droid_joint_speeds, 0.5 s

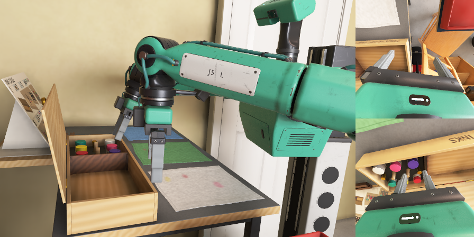R joints 87 14 -80 95 67 -91 66, 622 48 115, 37 8 -93, -22 97 0, 43. L joints 103 69 -92 108 98 -98 40, 526 399 150, 0 0 -100, 0 100 0, 110. Torso joints 557. Base. Camera 566 925 351, -15 -97 -20, -99 14 6

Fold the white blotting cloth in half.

[0.04, 0.01, 0.00, 0.03, 0.04, -0.02, 0.02, 0.61, 0.00, 0.00, 0.00, 0.00, 0.00, 0.00, 0.00, 0.00, 0.002, 0.000, 0.000, 0.000]
